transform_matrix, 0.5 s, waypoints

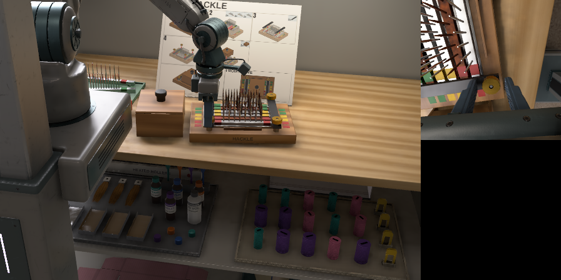R 366 -272 66, 0 0 -100, -100 -9 0, 44. Base. Camera -883 -466 716, 86 13 -49, 16 -99 2
matrix: 0.091 -0.996 -0.004 0.366 -0.996 -0.091 0.000 -0.272 0.000 0.004 -1.000 0.066; gripper: 0.044
base: 0.000 0.000 0.000

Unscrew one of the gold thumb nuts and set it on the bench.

matrix: 0.108 -0.994 -0.004 0.366 -0.994 -0.108 -0.001 -0.272 0.000 0.004 -1.000 0.067; gripper: 0.000
